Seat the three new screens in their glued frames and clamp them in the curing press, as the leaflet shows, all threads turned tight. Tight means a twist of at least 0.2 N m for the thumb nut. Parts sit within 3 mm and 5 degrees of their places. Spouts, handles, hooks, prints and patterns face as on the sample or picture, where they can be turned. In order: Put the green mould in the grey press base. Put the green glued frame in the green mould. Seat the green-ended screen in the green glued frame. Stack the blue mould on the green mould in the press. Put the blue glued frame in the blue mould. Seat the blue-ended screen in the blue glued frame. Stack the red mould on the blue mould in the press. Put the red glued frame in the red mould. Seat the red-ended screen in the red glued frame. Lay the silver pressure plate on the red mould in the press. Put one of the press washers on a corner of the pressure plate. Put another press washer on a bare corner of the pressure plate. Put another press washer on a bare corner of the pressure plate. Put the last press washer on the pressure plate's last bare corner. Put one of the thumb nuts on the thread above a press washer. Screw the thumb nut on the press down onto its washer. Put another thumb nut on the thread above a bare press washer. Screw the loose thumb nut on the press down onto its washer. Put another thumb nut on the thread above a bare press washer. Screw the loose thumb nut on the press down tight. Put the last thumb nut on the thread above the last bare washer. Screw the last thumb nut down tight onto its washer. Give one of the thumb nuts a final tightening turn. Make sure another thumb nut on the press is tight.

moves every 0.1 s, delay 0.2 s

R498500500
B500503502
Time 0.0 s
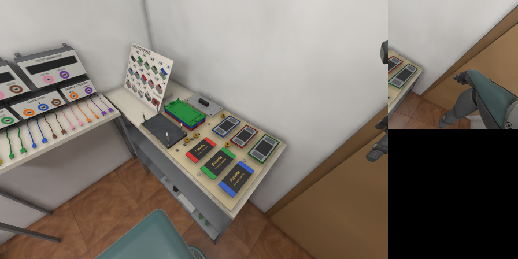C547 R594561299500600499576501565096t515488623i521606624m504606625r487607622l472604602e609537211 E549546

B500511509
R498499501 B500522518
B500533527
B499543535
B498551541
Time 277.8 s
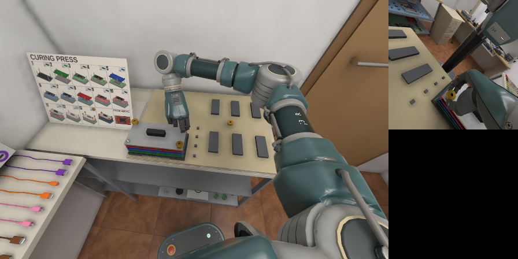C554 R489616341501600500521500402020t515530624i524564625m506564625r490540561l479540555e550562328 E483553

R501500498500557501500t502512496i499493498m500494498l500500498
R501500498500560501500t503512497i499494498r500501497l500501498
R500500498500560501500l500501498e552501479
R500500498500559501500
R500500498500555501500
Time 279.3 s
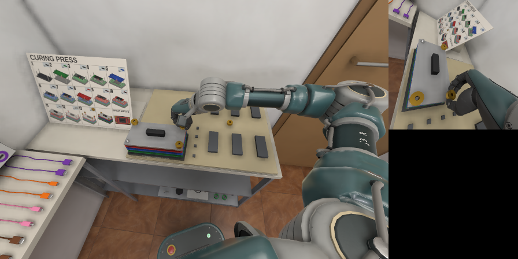C554 R489616340500600500435501576020t515530624i524564625m506564625r490543555l478542551e587567312 E483553

R498499498501558500500t500501500i500499500m500499500
R498499498501541500500t500499500i500501500m500501500
R498499498501497500500t500499500i500501500m500502500
R500499498500459500500t500498500i500502500m500502500e537485484
R501499498500446500500t500498500i500503500m500502500
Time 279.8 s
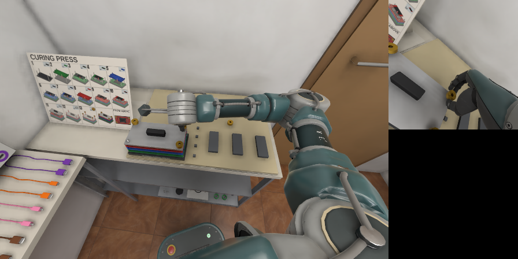C554 R489616340500600500501500600023t515528624i524565625m506566625r490543555l478542550e571575320 E483553

R500499499501446500500t500498500i500503500e539482479
R499499499501451501500
R499498500500456501500t500499500
R499499500500458501500i500499500
R499499500500459501500t500499500i500499500r500498504l500499503
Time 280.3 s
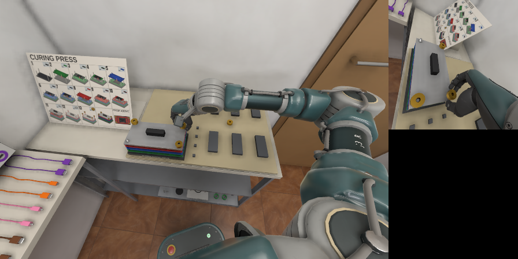C554 R489616340501600500416501555028t515526624i524569625m506569625r490543555l478542550e590566311 E483553

R499499500501459501500t500499500i499500500m500501500r500499503
R499499499501457500500t500499500i500501500r500498507l501498506
R499500499500454500500t500499500r500499504l501499503
R499499500500451500500
R499499499500447500500r500500502l500500502
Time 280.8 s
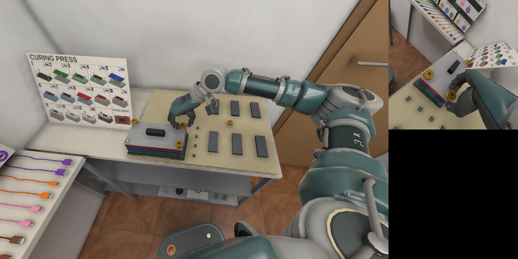C554 R489616341500600500402500479030t515525624i524569625m506569625r490541562l478540556e585567314 E483553

R499500498500443499500t500502500i500498500m500497500r500499504l500499504
R499500499500441499500t500504500i500496500m500495500e450498522
R499499499501440499500m500495500
R499499499501440499500t500504500i500496500m500496500e450490516
R500499499500449499500t501502500i499499500m500498499
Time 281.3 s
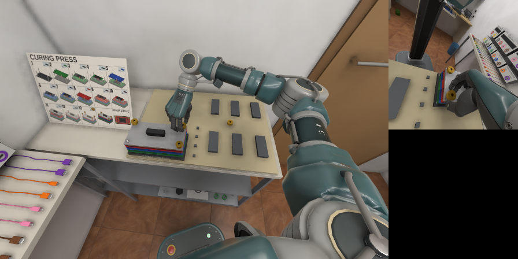C554 R489616341500600500460500409024t515527624i524566625m506566626r490540566l478539560e567569323 E483553

R500499499500490499500t501508498i499497499m500496498r500501498l501501498
R501500499501534499500t501515496i499494498m500494497r500500497e525503494
R502500499501555500500t500513496m500495498r500500497l501501497
R501500498500559500500t502512496r500500497e548503484
R500500498500560500500t504513496i499494498m499493497r500500497l500500498
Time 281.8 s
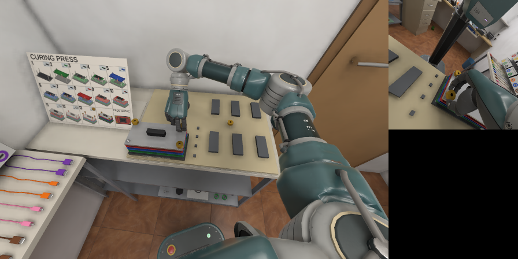C554 R489616341500600500466500406020t513530624i524564625m507564625r490540563l479540558e563568325 E483553

R500500498500559500500r500500497l500500498e549497477
R500499498500555501500r500500497l500500498
R500499498500552501500m500494498l500501498
R499499497500548501500r500501497l500501498
R499499497501544501500t503514496i499492498m500492498l500501498e520490487
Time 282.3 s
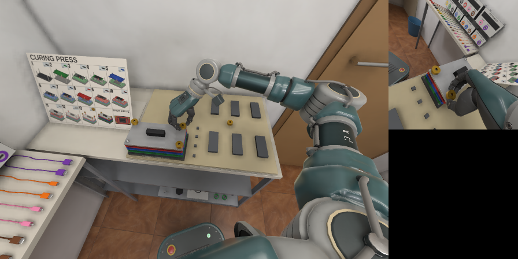C554 R489616341501600499404500473019t514530623i524565625m506564624r490540560l479540554e582567316 E483553

R499499497501542500500
R498499497500542500500r500501499l500501498e504511495
R498500497500543501500e497531496
R498499497501544501500e487542499
R498499498501550500500t504514496m500493497r499501499e474539507
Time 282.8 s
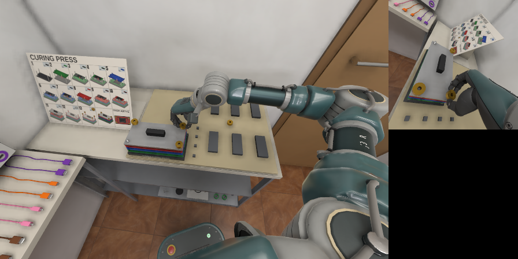C554 R489616341500600499414501551019t514530623i524564625m506564625r490541557l478542552e590566310 E483553

R498499498500557500500t503510498i499495499m500494498
R498499498501560500500t501504499i499498499m500498499r500501500
R497499498501556500500t499500500i500501500m500501500r501499501e447516520
R498499498501535500500t500499500i500501500m500502500
Rt500498500i500502500m500502500
